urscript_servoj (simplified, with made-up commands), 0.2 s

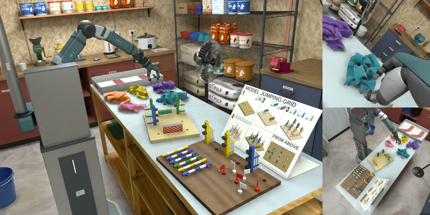R joints 81 37 90 16 6, 181 -643 184, 6 1 -100, 7 -100 0, 19, tips 15 23 124, 15 70 125, 7 43 74. Torso joints 703. Base. Camera -1438 42 684, 85 -38 -37, -43 -90 -7
servoj([1.4139, 0.6429, 1.5780, 0.2741, 0.1051])
rq_move(206)
set_thumb([0.015, 0.023, 0.124])
set_index([0.015, 0.070, 0.125])
set_middle([0.007, 0.043, 0.074])
set_torso([0.703])
set_base([0.000, 0.000, 0.0000])

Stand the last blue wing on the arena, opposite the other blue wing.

set_middle([0.007, 0.043, 0.073])
set_base([-0.036, 0.000, 0.0012])
